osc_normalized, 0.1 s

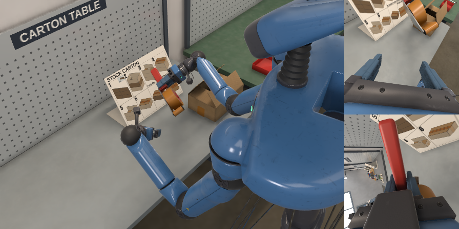R 687 -318 255, 53 67 -52, -10 -56 -82, 26. L 558 -21 274, 26 -72 -65, -94 -34 0, 93. Base. Camera -123 803 1348, 41 -61 -68, -84 -54 -2

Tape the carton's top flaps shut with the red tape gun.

[0.072, -0.102, 0.070, -0.018, -0.182, -0.014, 0.99, 0.012, -0.070, 0.031, -0.020, -0.006, 0.032, -1.00, 0.000, 0.000, 0.000]
